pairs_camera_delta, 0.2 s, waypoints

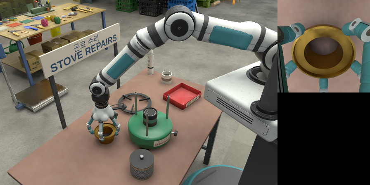R -162 178 1089, 1 83 56, -66 43 -62, 103, tips 0 -60 146, 56 -19 146, 35 48 146, -35 48 146, -56 -19 146. Base. Camera 1476, -2 -83 -56

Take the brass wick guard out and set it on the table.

position x=+0 y=+3 z=+2 rotation rx=+0.0 ry=-0.1 rz=+0.1 grip=-15 thumb thumb_x=+0 thumb_y=+13 thumb_z=-1 index index_x=-23 index_y=+10 index_z=-4 middle middle_x=-15 middle_y=-20 middle_z=-4 ring ring_x=+16 ring_y=-19 ring_z=-4 little little_x=+24 little_y=+9 little_z=-4
